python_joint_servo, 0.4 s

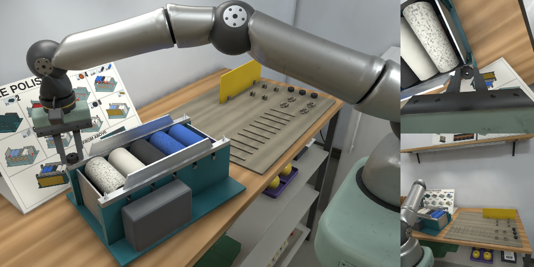R joints -13 67 44 48 -41 77 -106, 653 344 971, 0 0 -100, 49 87 0, 25. Torso joints 574. Base. Camera 36 661 1408, 53 -68 -52, -79 -61 0
arm.servo_j([-0.227, 1.168, 0.776, 0.840, -0.720, 1.342, -1.842])
arm.gripper.move(0.025)
torso.move(0.574)
base.move(0.000, 0.000, 0.000)

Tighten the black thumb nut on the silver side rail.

arm.servo_j([-0.274, 1.136, 0.634, 0.835, -0.586, 1.307, -1.047])
arm.gripper.move(0.000)
